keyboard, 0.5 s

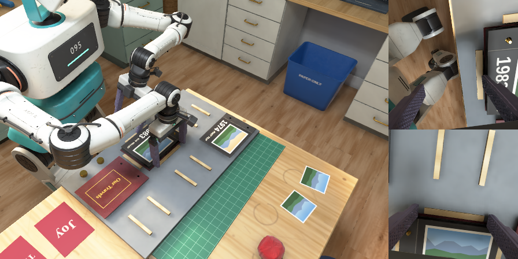R -58 837 679, 0 100 1, -62 1 -78, 124. L -218 826 810, -28 94 -17, 78 12 -61, 103. Base. Camera 880, 2 73 68, 100 -3 0

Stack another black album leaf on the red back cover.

R> d7 f1 s6 k1 l1 x1 L> a9 f2 w7 i1 j1
